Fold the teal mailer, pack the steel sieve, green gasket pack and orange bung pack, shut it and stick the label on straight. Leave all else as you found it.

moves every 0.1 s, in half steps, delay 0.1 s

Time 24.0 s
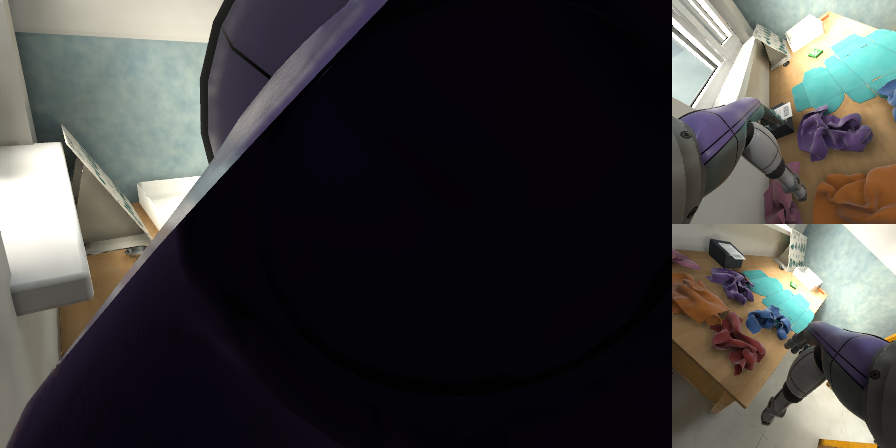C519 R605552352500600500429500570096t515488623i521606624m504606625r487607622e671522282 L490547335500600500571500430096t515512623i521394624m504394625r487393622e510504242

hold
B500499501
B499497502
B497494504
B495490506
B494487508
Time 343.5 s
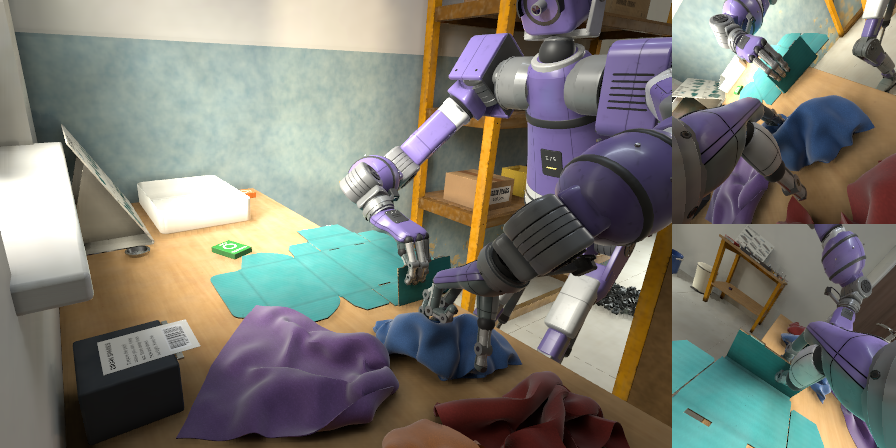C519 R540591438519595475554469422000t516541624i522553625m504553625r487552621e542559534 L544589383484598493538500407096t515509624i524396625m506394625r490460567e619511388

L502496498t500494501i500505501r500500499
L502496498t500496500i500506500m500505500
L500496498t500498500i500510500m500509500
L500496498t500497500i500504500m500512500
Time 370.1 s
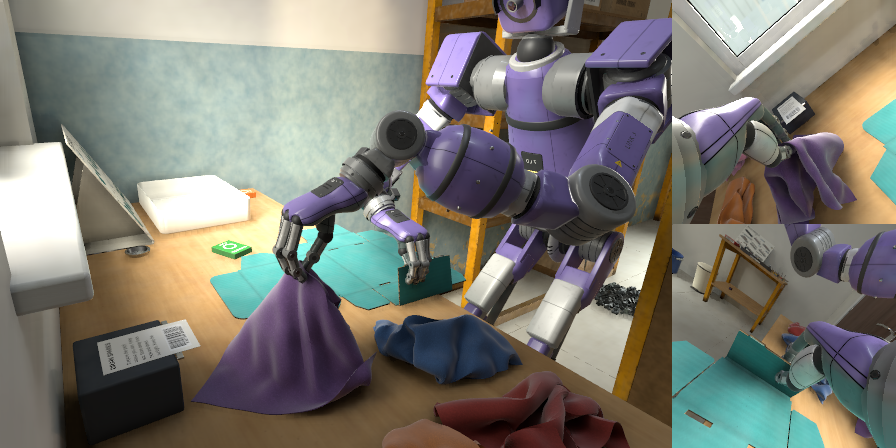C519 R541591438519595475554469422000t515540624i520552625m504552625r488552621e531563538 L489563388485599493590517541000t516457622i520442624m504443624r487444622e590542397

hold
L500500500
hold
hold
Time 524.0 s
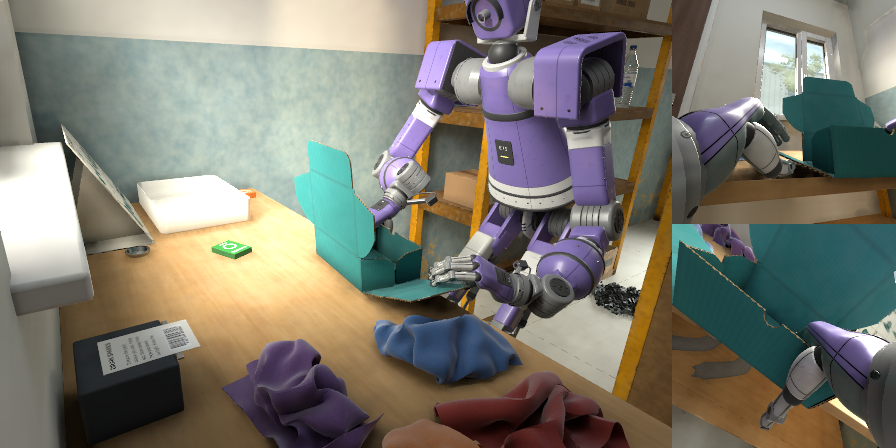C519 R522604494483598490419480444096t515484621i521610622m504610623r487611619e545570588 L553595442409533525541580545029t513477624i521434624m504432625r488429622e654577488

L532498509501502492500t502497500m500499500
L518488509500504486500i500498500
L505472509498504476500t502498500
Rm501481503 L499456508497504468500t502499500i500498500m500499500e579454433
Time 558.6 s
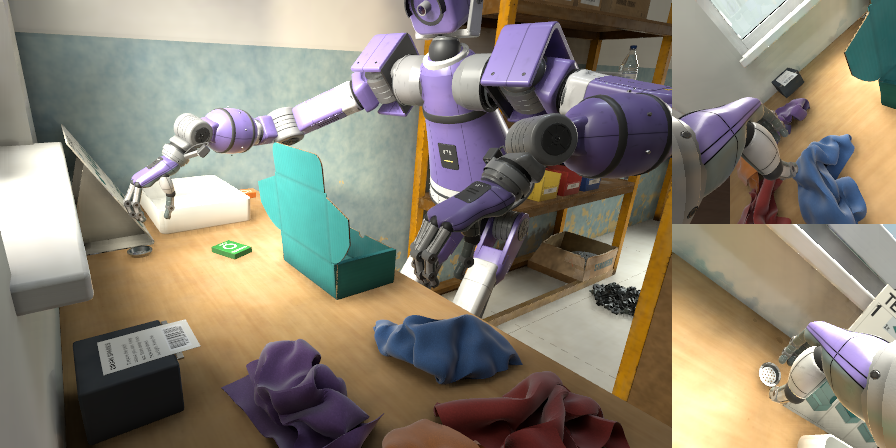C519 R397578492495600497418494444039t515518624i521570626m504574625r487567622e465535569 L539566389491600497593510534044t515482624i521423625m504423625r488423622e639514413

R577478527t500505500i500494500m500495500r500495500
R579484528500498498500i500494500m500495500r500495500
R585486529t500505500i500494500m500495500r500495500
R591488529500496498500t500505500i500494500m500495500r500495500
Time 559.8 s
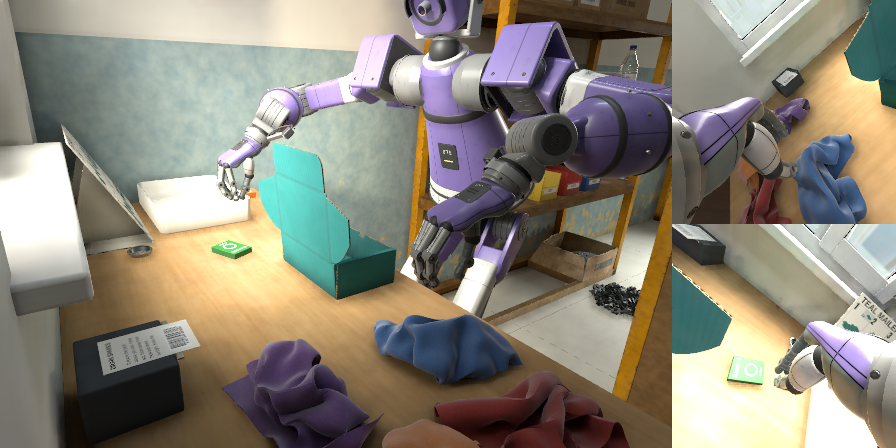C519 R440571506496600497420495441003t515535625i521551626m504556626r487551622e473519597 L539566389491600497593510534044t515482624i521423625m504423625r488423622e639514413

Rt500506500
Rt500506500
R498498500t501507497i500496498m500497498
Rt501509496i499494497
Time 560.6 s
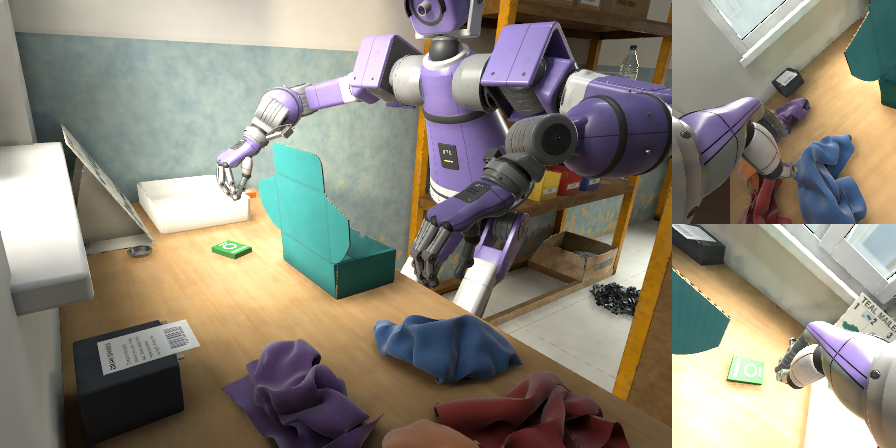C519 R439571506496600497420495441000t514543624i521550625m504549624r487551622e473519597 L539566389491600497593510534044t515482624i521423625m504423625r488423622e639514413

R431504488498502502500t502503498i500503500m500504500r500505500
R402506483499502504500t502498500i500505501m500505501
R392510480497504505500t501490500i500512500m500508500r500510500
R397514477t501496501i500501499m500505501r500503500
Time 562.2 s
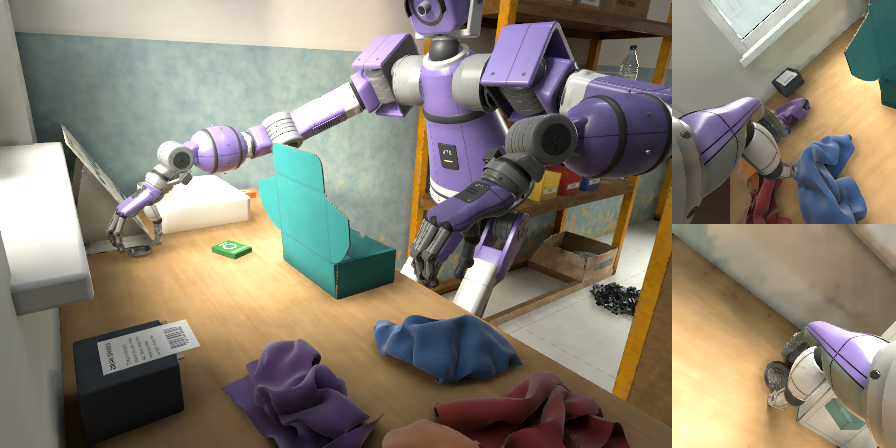C519 R385597486499600499418498443069t515505625i521589626m504588625r487590622e464539545 L539566389491600497593510534044t515482624i521423625m504423625r488423622e639514413

Rm500501500
hold
R500504500
R500508500
R500510498
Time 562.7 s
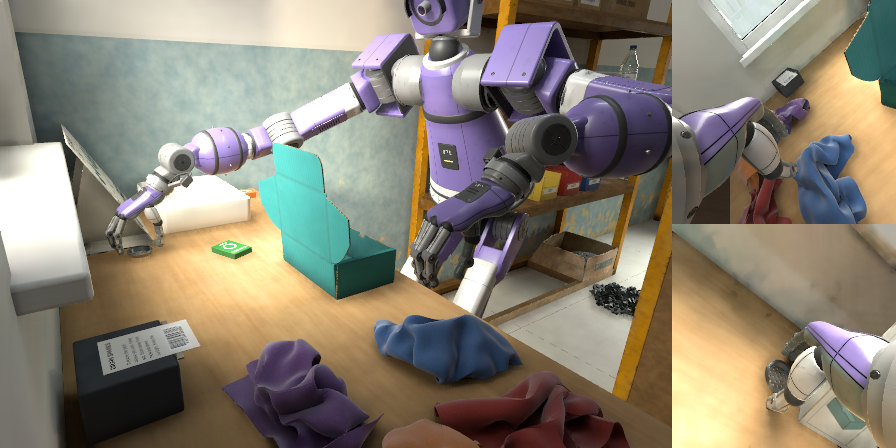C519 R385598486498600499418498443071t515503624i521590626m504590625r487590622e464539545 L539566389491600497593510534044t515482624i521423625m504423625r488423622e639514413

R498510498500500498500
R498512498
R500512498
R500512500
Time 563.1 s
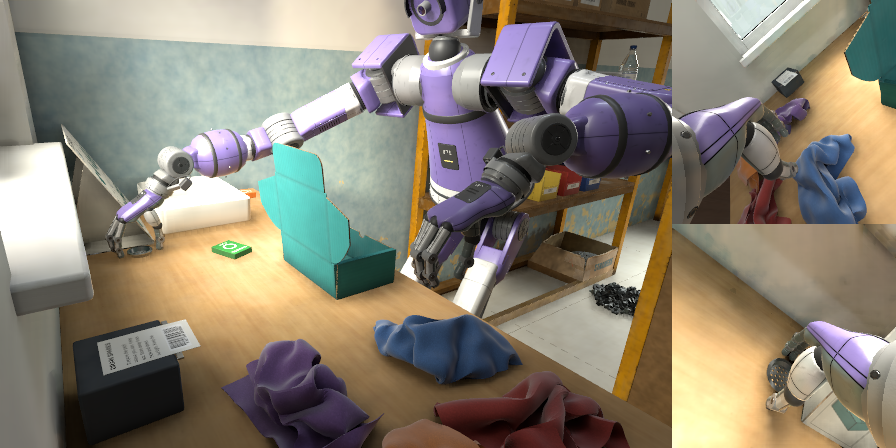C519 R385600486499600499418499443071t515503624i521590626m504590625r487590622e464539543 L539566389491600497593510534044t515482624i521423625m504423625r488423622e639514413

R500500500
R500500502
hold
hold
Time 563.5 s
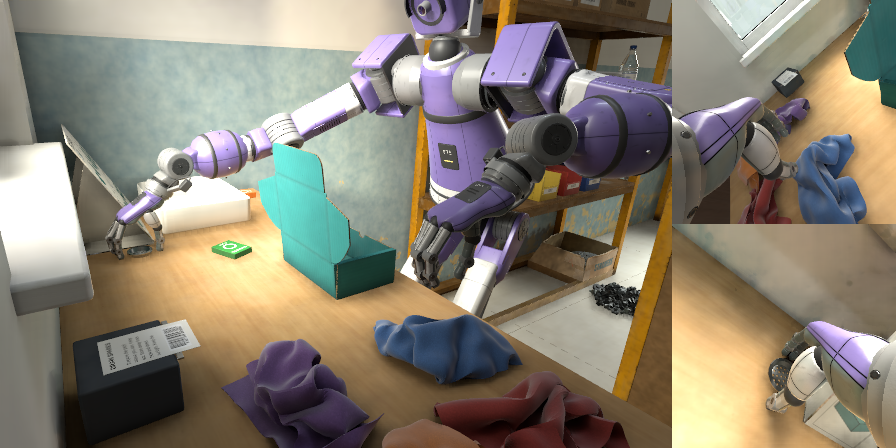C519 R385601486499600499418499443072t515503624i521590626m504590625r487590622e464539543 L539566389491600497593510534044t515482624i521423625m504423625r488423622e639514413

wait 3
Rt500502500i500499500m500497500r500498500
Rt500504500i500496500m500495500r500496500
Rm500495500
R500500500t500505500i500496500m500495500r500496500
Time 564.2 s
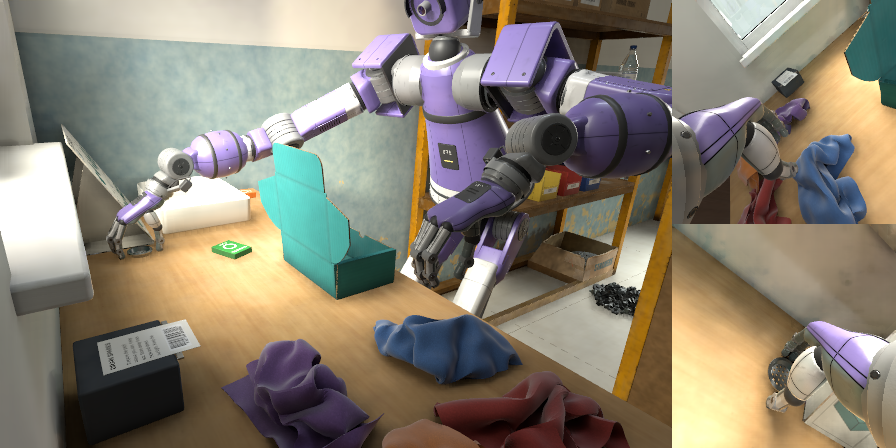C519 R385601486499600499418499443066t515506624i521587626m504586625r487587622e464539543 L539566389491600497593510534044t515482624i521423625m504423625r488423622e639514413

Ri500496500m500495500r500495500
R500500500t500504500i500496500m500495500r500495500
Rt500504500i500496500m500495500r500495500
Rt500504500i500495500m500495500r500495500
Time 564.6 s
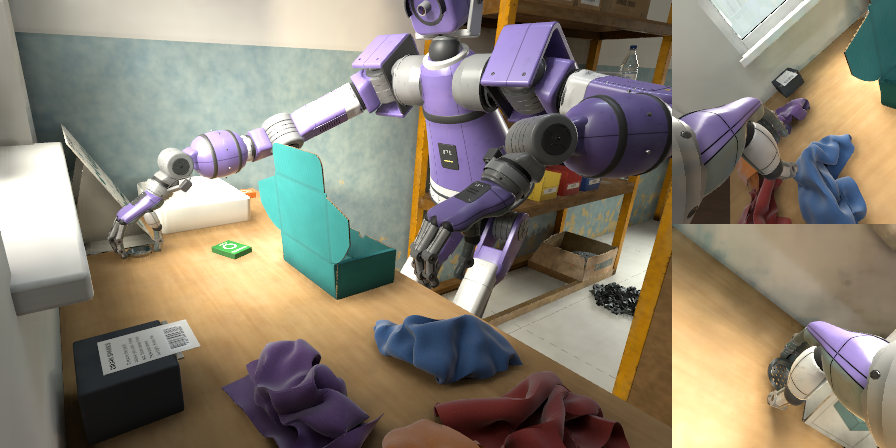C519 R385600486499600499418499443056t515510624i521582626m504580625r487582622e464539543 L539566389491600497593510534044t515482624i521423625m504423625r488423622e639514413

Rt500504500i500495500m500495500r500495500
Rt500499500i500495500m500499500r500495500
Ri500491500r500491500
Rt500501500i500494500m500499500r500490500
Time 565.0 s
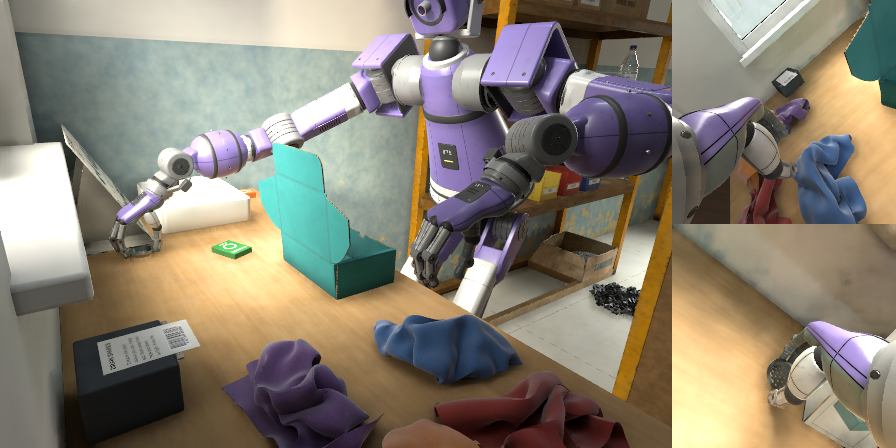C519 R385600486499600499418499443053t515509624i521576626m504578626r487574622e464539543 L539566389491600497593510534044t515482624i521423625m504423625r488423622e639514413

Rt501509499i500498499m500497499r500497500
Rt501518499i500496499m500496499
Rt501522497i499493498m500495498
Rt501518498i499491498m500495499
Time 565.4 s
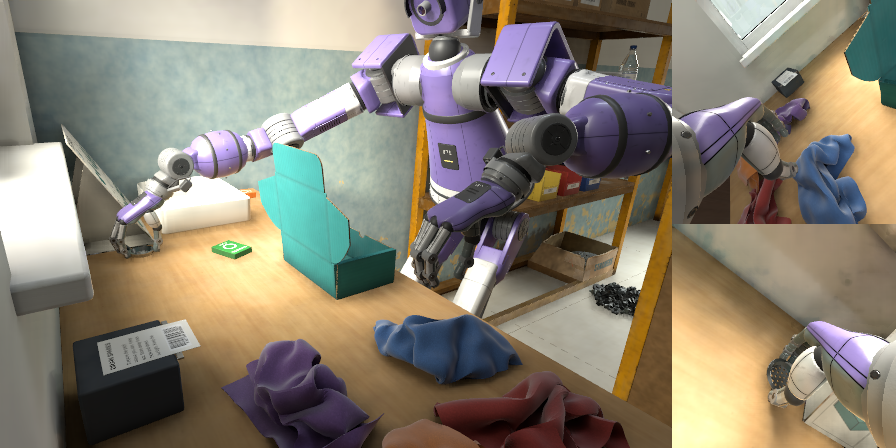C519 R385600486499600499418499443049t515513624i521577626m504577625r487571622e464539543 L539566389491600497593510534044t515482624i521423625m504423625r488423622e639514413

R500500500t501519498i499488498m500492499r500498500
Rt501518498
Rt501514499i500490499m501493499
Rt500512499i500492499m501495499
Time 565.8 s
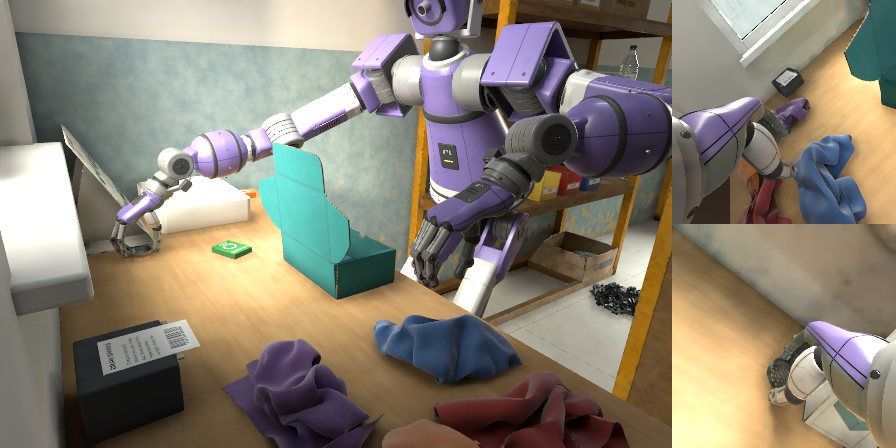C519 R385600486499600499418499443049t515513625i521576625m503577626r487569622e464539543 L539566389491600497593510534044t515482624i521423625m504423625r488423622e639514413

R500498500t500506500i500496500m500497500
Rt500501500i499500500m499500500
Rt500500499i500501500m499501500r500502500
Rt500499500i500502500m500502500r500503500
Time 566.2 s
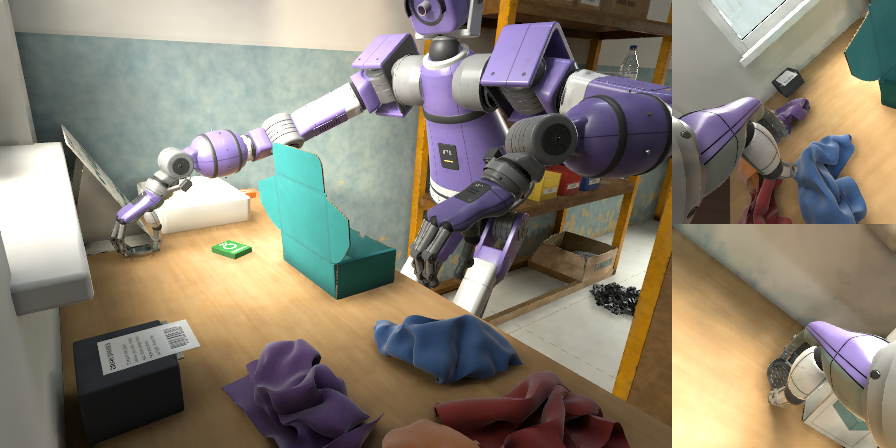C519 R385600486499600499418499443052t515511624i521577626m503578626r487570622e464539543 L539566389491600497593510534044t515482624i521423625m504423625r488423622e639514413

Rt500499500i500502500m500502500r500504500
Rt500498500i500503500m500503500r500503500
Rt500497500i500506500m500506500r500509500
Rt500499500m501505500r500512500
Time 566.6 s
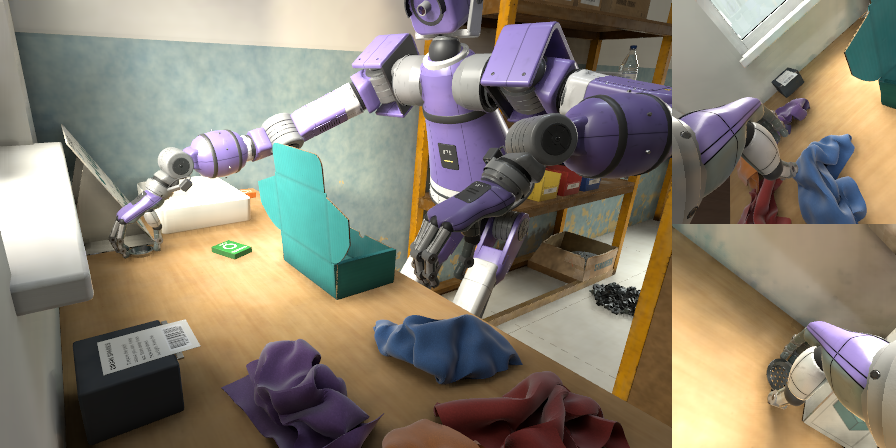C519 R385600486499600499418499443058t515509624i521581626m503581626r487575622e464539543 L539566389491600497593510534044t515482624i521423625m504423625r488423622e639514413

hold
hold
Rt500496500i500505500m500505500r500506499
Rt500493500i500507500m500508500r500508500
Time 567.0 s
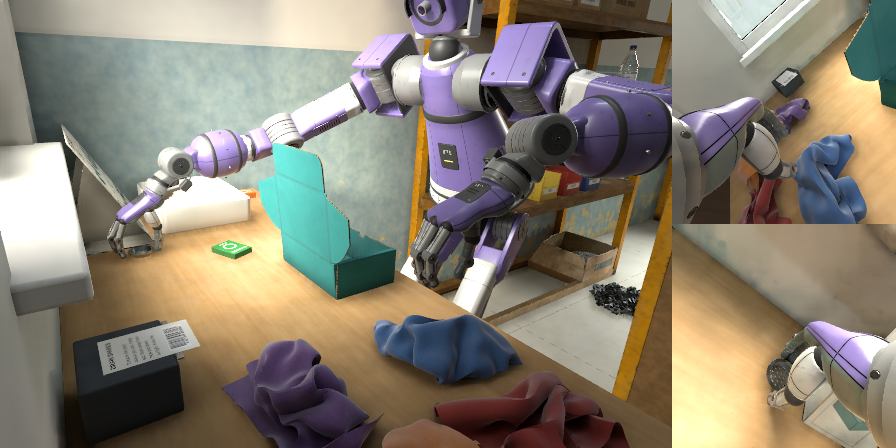C519 R385600486499600499418499443063t515508624i521585626m504585626r487586622e464539543 L539566389491600497593510534044t515482624i521423625m504423625r488423622e639514413

hold
hold
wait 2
Rt500505500i500497500m500496500r500496500
hold
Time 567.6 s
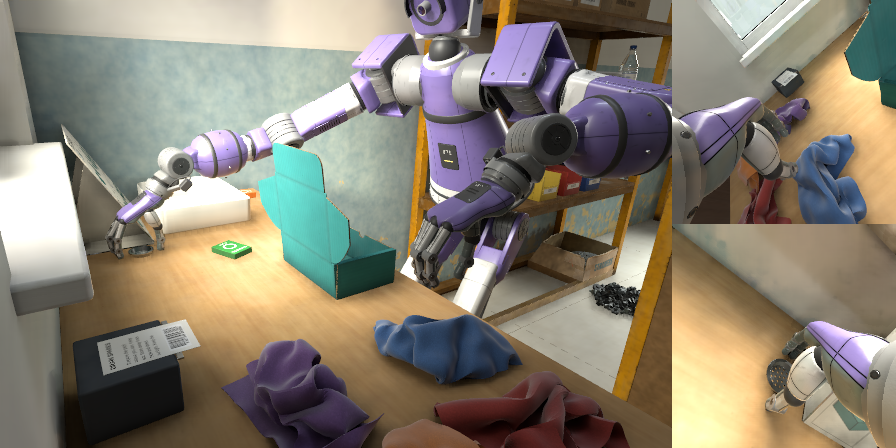C519 R385600486499600499418499443075t515502624i521591626m504592626r487592622e464539543 L539566389491600497593510534044t515482624i521423625m504423625r488423622e639514413

Rt500505500i500497500m500495500
Rt500504500i500497500m500495500r500496500
Rt500504500i500497500m500495500r500496500
Rt500504500i500497500m500495500r500496500
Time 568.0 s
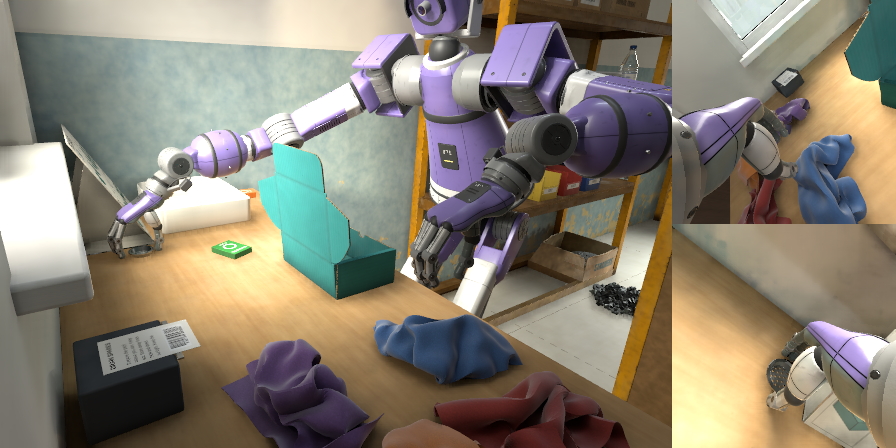C519 R385600486499600499418499443064t515508624i521587626m504586626r487587622e464539543 L539566389491600497593510534044t515482624i521423625m504423625r488423622e639514413

Rt500504500i500496500m500494500r500495500
Rt500504500m500494500r500495500
Rt500504500i500496500m500494500r500495500
Rt500504500i500496500m500497500r500495500
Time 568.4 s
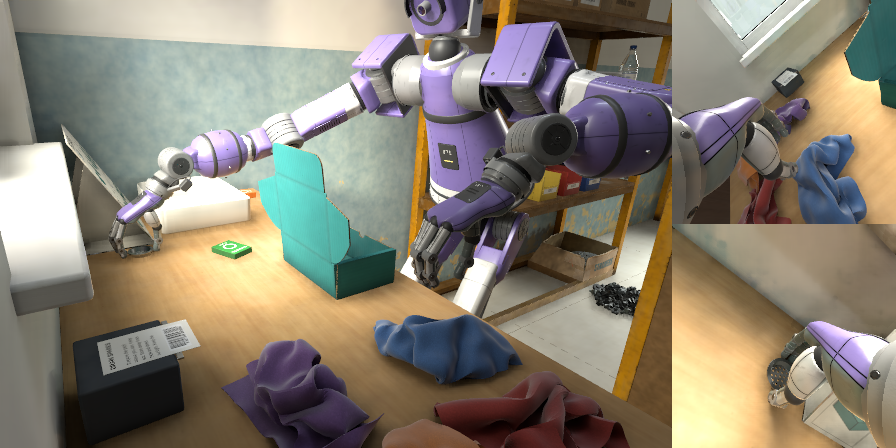C519 R385600486499600499418499443054t515512624i521583626m504579626r487581622e464539543 L539566389491600497593510534044t515482624i521423625m504423625r488423622e639514413

Rt500499500i500496500m500499499r500495500
Ri500495500m500500499r500494500
Ri500495500r500494500
Ri500494500r500494499
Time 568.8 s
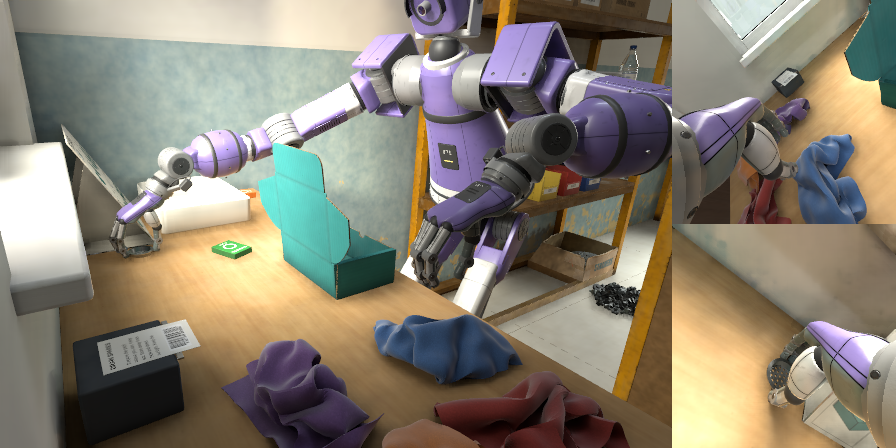C519 R385600486499600499418499443053t515511624i521578626m504579625r487575622e464539543 L539566389491600497593510534044t515482624i521423625m504423625r488423622e639514413

Rt500506500i500498500m500499500r500499499
R500494500t501514499i500496499m500497499
R502482500500502500500t501520498i500492498m500495499r500502500
R504468501500502502500i500490498m500495499
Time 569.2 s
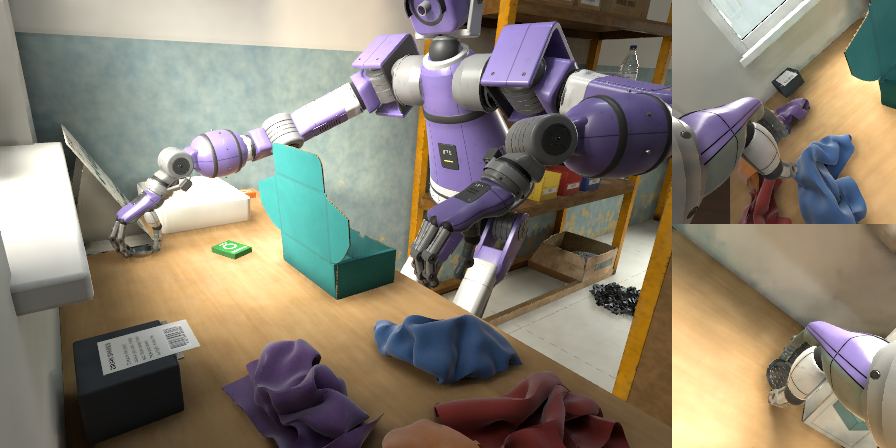C519 R385599486499600499418499443050t515513625i521577626m504578625r487572621e464539544 L539566389491600497593510534044t515482624i521423625m504423625r488423622e639514413

R509456505t501518497i500487498m500493499r500498500
R522440513
R546426521498500502500
R565426528i499488498
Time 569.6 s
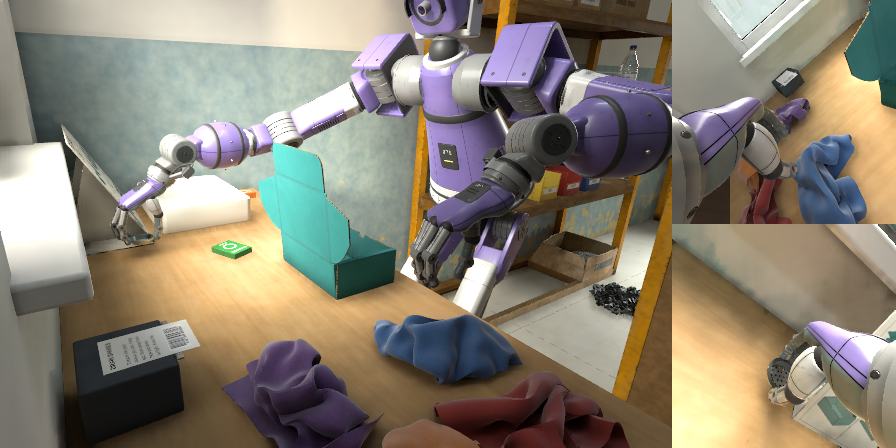C519 R389588487498600499417498444049t515514624i522577626m504578625r487571621e464538556 L539566389491600497593510534044t515482624i521423625m504423625r488423622e639514413

R574440531
R575460529
R577472529500498500500
R579478528e515476573
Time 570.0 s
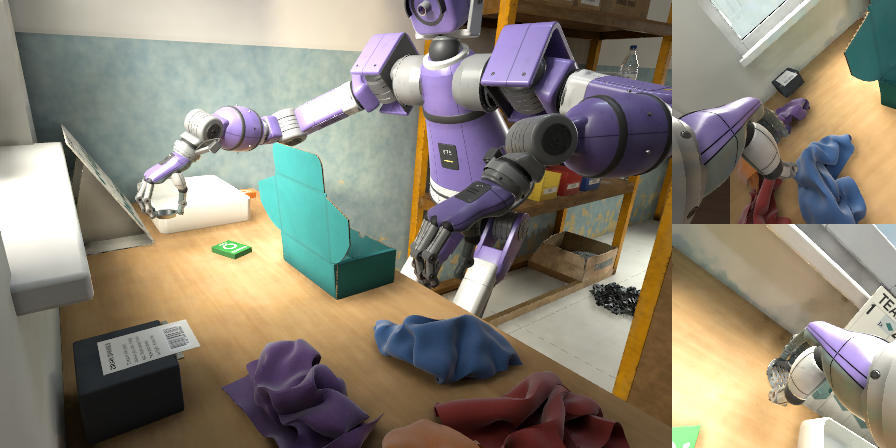C519 R404577494496600498417496444049t515514624i521577625m503577625r487570621e467536574 L539566389491600497593510534044t515482624i521423625m504423625r488423622e639514413

R581480528498498498500
R587484529
R592486530500496498500
R594490530
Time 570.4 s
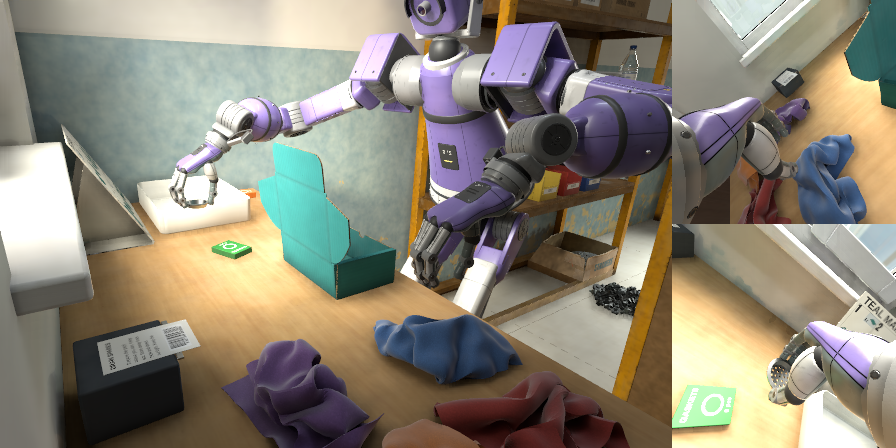C519 R422573500495600497418494443049t515514624i521577625m503577625r487570621e470530588 L539566389491600497593510534044t515482624i521423625m504423625r488423622e639514413

R600494531500496498500
R579498524
R540500512
hold
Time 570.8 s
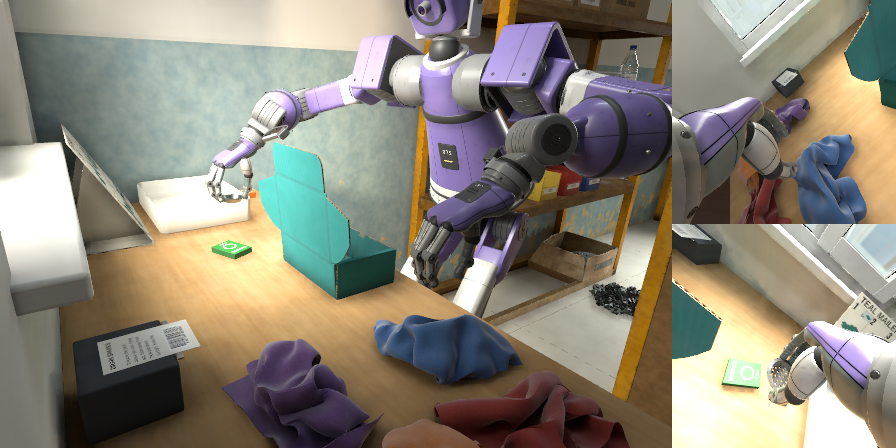C519 R439571506495600497419494441049t515514624i521577625m503577625r487570621e473521597 L539566389491600497593510534044t515482624i521423625m504423625r488423622e639514413

hold
hold
hold
hold
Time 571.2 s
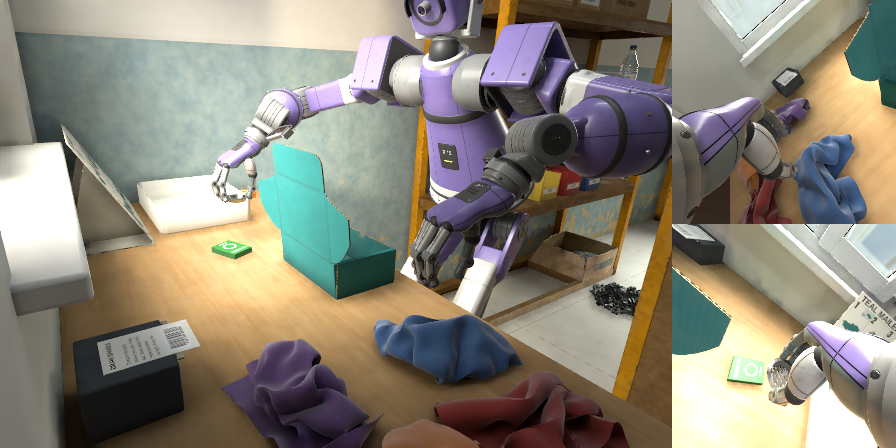C519 R440571506496600497419495441049t515514624i521577625m503577625r487570621e473521597 L539566389491600497593510534044t515482624i521423625m504423625r488423622e639514413

R500502500 L500502500
Re502494498 L500504500e498494502
R500502500e504488497 Le498486502
Re506486497 Le496482503
Re508486497 Le497484505
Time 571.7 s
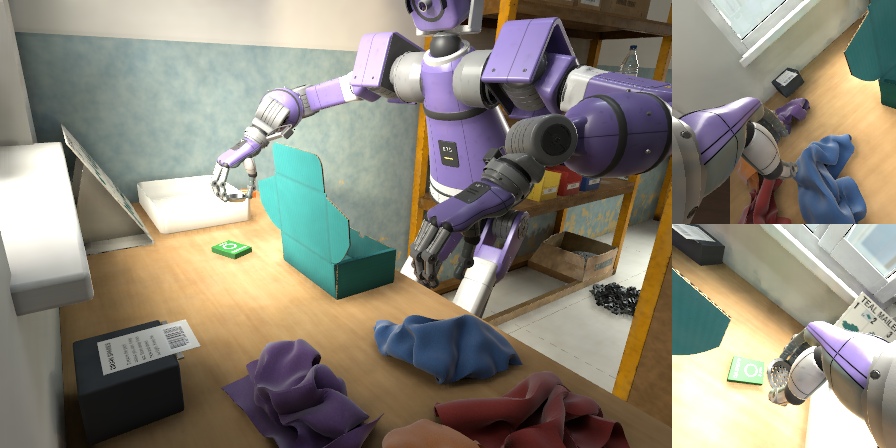C519 R440572506496600497419495441049t515514624i521577625m503577625r487570621e474519597 L539566389491600497593510534044t515482624i521423625m504423625r488423622e639512414

Re508484497 Le497482505
Re508486497 L500500500e497482505
R500500500e508488497 Le497486505
Re506488497 L500496500e497488505
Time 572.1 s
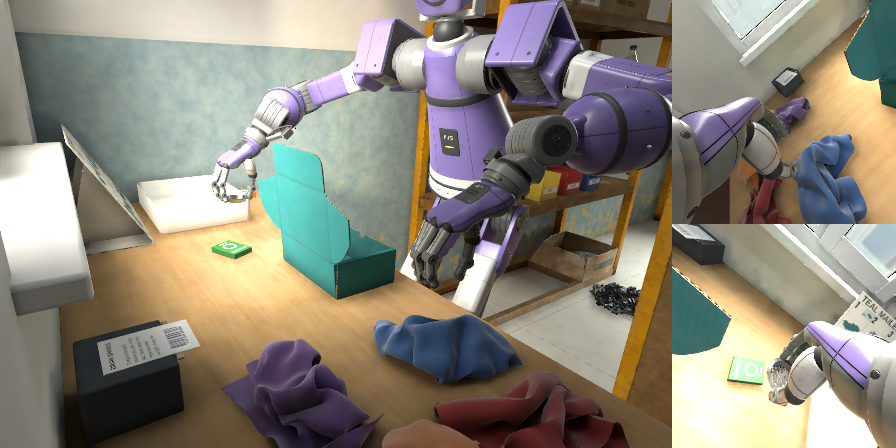C519 R440572506496600497419495441049t515514624i521577625m503577625r487570621e476516596 L539566390491600497593510534044t515482624i521423625m504423625r488423622e638508415

R500498500 Le498492502
hold
R502500500
hold
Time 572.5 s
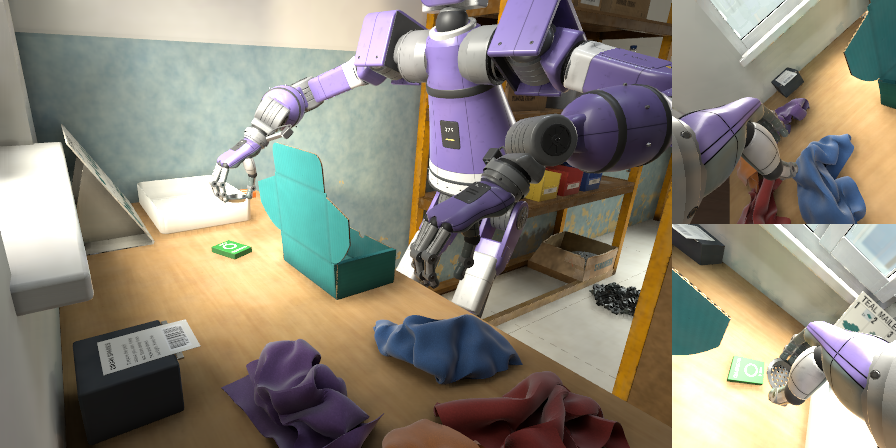C519 R439571506496600497419495441049t515514624i521577625m503577625r487570621e476515596 L539566390491600497593510534044t515482624i521423625m504423625r488423622e638508415

R500498500 L500498498
hold
B498502497
B490507484
B478516467
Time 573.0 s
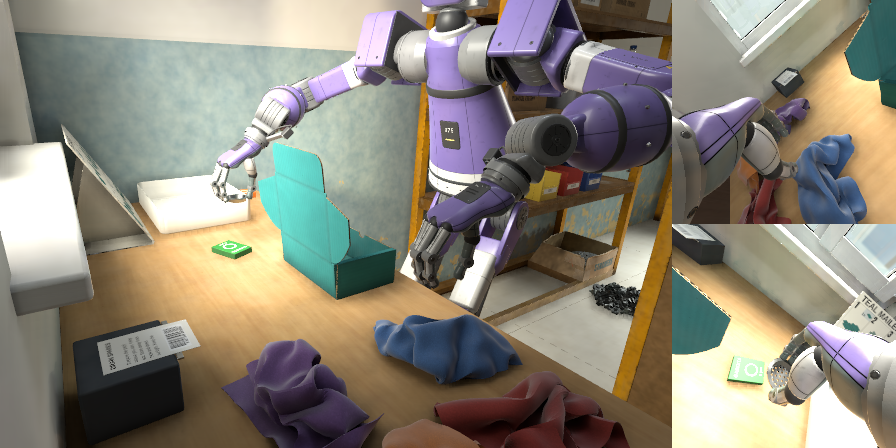C519 R440572507496600497419495442049t515514624i521577625m503577625r487570621e479515598 L539566390491600497594509534044t515482624i521423625m504423625r488423622e638508414

R506496501500500502500 B470523453
B468525450
B473520458
B483512474
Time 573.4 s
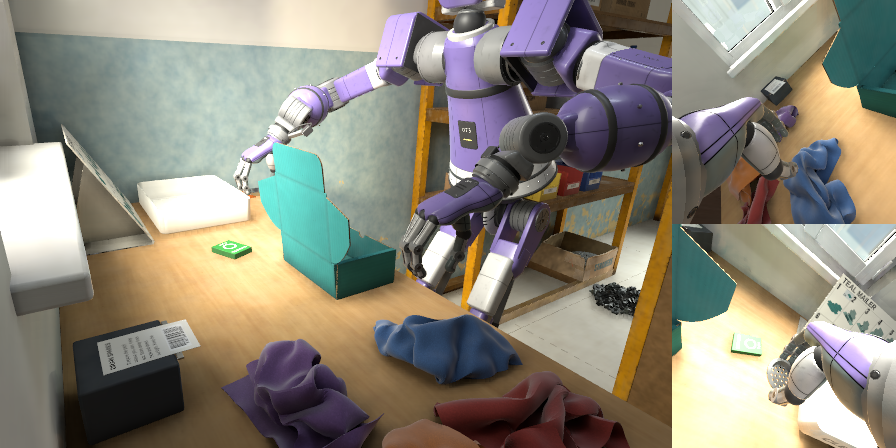C519 R455571527495600498412494453049t515514624i521577625m503577625r487570621e506515612 L537566397490600498597510521044t515482624i521423625m504423625r488423622e638508408

hold
hold
hold
hold
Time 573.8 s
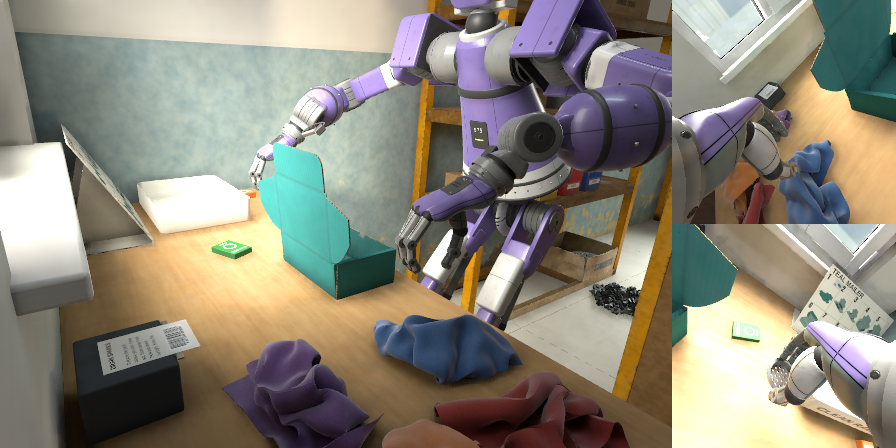C519 R457572531495600498411495456049t515514624i521577625m503577625r487570621e508515613 L536566399491600498598510518044t515482624i521423625m504423625r488423622e638508408

hold
hold
hold
R534494471500498500500
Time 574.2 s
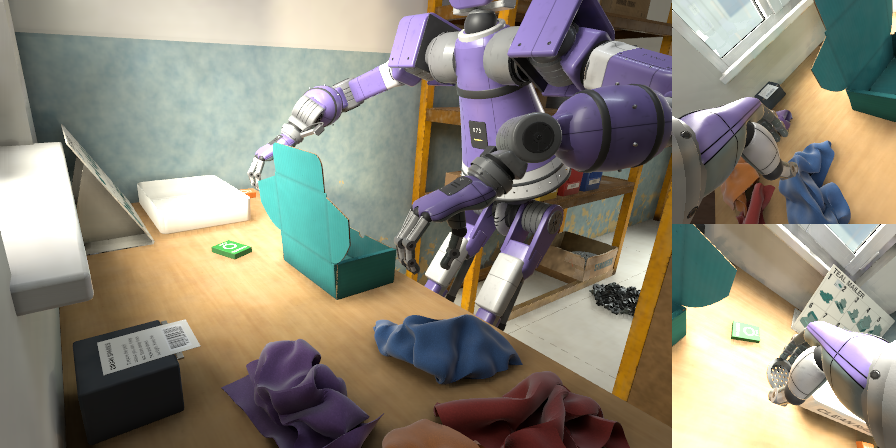C519 R457571530495600498411495456049t515514624i521577625m503577625r487570621e508515613 L536566399490600498598510518044t515482624i521423625m504423625r488423622e638508408

R570488441
R584486424500496500500
R579488423500496500500i499488498m501493498
R578492425500496500500
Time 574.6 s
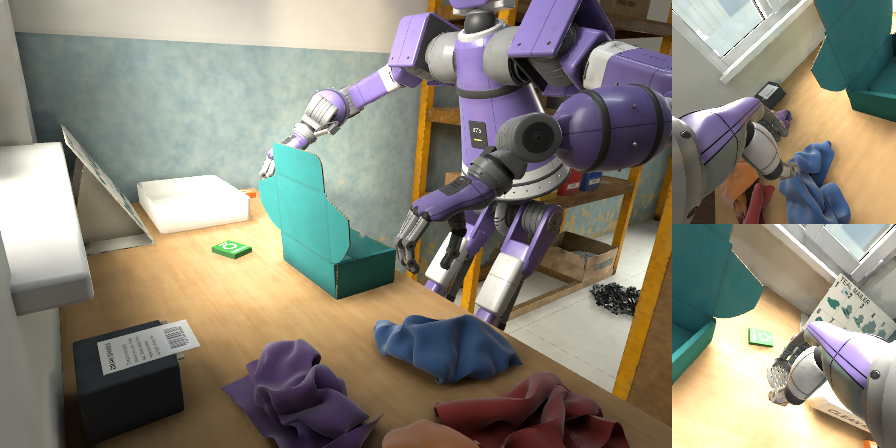C519 R471569518495600498412495454049t515514624i521577625m503577625r487570621e508527605 L536566399490600498598510518044t515482624i521423625m504423625r488423622e638508408

R576494426500496500500
R576496426500496500500e494558422
R575498424500496500500
R569500425500496500500
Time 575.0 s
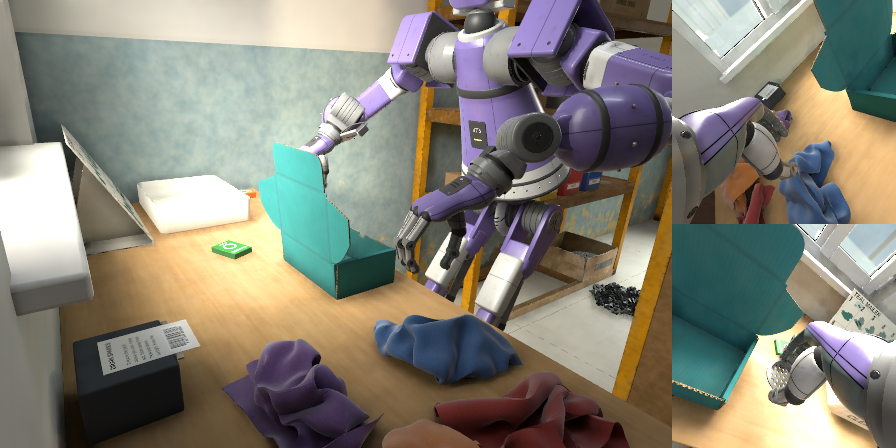C519 R488568503495600497413494451049t515513624i521577625m504577625r487570621e507540588 L536566399491600498598510518044t515482624i521423625m504423625r488423622e638508408

R567502419500494498500
R558506414
R551510409500496500500e511528397
R546512404500496500500e513518399
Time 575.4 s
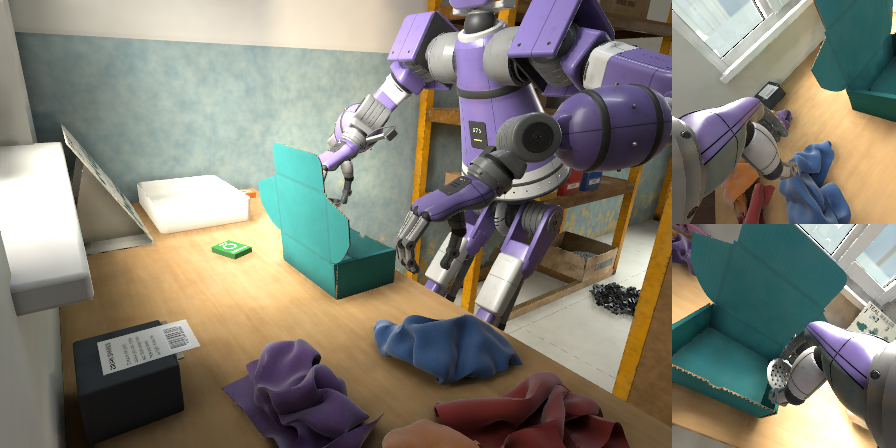C519 R501569485496600497414495449049t515513624i521577625m504577625r487570621e510549566 L536566399491600498598510518044t515482624i521423625m504423625r488423622e638508408

R541514399500494500500e517514398
R535516398e522508404
R531518400498496500500e525502409
R521510436
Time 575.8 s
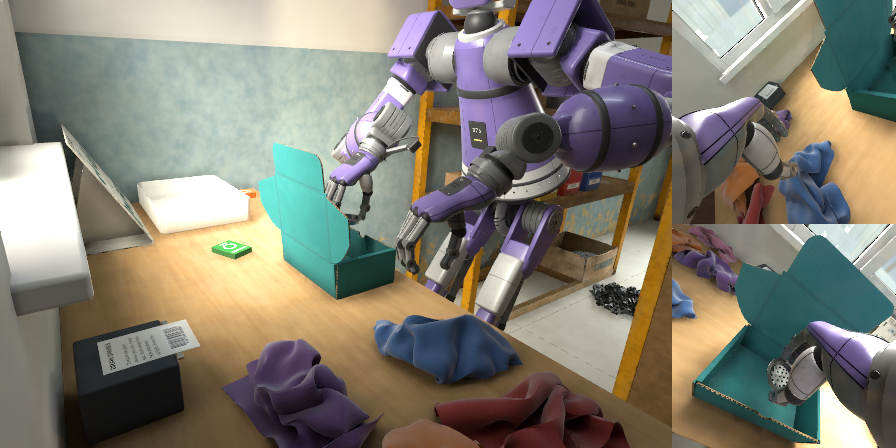C519 R510572463496600498416495446049t515513624i521577625m504577625r487570621e515551544 L536566399491600498598510518044t515482624i521423625m504423625r488423622e638507408

hold
hold
hold
hold
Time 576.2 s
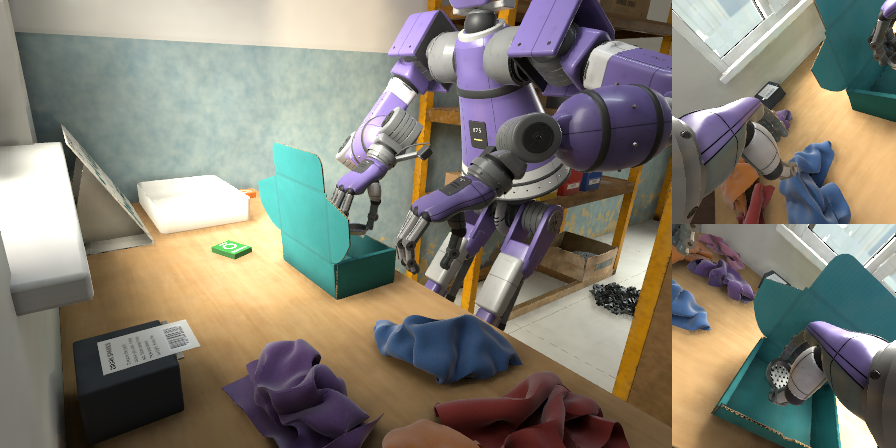C519 R512573458495600497416495445049t515513624i521577625m504577625r487570621e515551542 L536566399490600498598510518044t515482624i521423625m504423625r488423622e638508408

hold
R498502500
hold
hold
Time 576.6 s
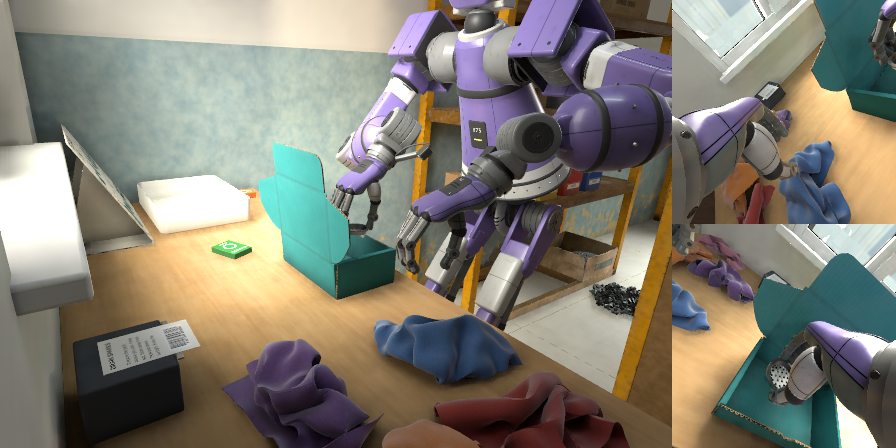C519 R512573458496600497416495445049t515513624i521577625m504577625r487570621e515551543 L536566399490600498598510518044t515482624i521423625m504423625r488423622e638508408

hold
R495524497
R491550495500498500500
R491570497502498498500
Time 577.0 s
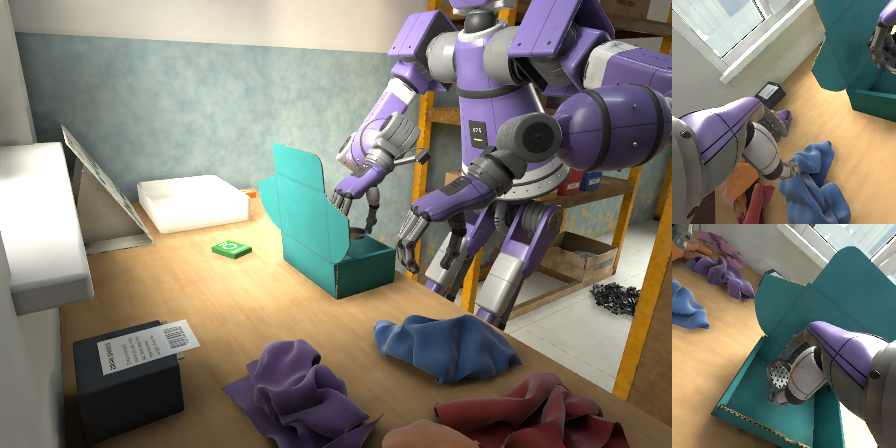C519 R511579457496600497417495445049t515513624i521577625m504577625r487570621e516552544 L536566399490600498598510518044t515482624i521423625m504423625r488423622e638508408

R494578499
R498578498502500498500e512510510
R500568498501500496500e507506507
R500548498
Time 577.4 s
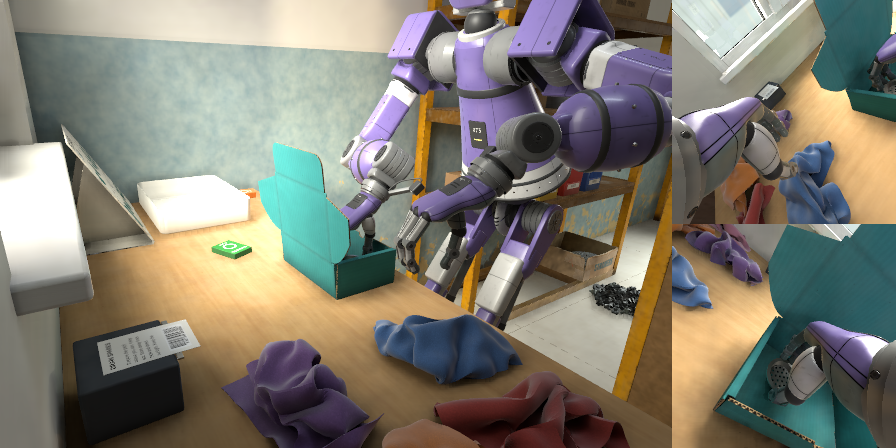C519 R510595457498600499417498445049t515513624i521577625m504577625r487570621e519554546 L536566399490600498598510518044t515482624i521423625m504423625r488423622e638508408

R500530500
R500516500
R500510500t500514499i499491499m501495499
Rt500505500i500497500m500498500
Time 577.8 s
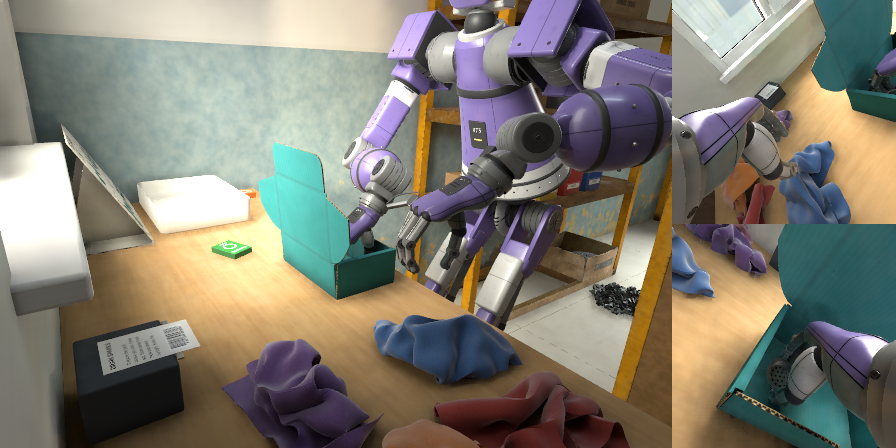C519 R510599457499600499417498445049t515513624i521577625m504577625r487570621e520555547 L536566399490600498598510518044t515482624i521423625m504423625r488423622e638508408

Rt500499500i500501500m500501500r500501500
Rt500499500r500502500
Rt500498500i500502500m500502500r500503500
Rt500498500i500502500m500502500r500503500
Rt500495500i500507500m500506500r500507500
Rt500496500m500506500r500513500
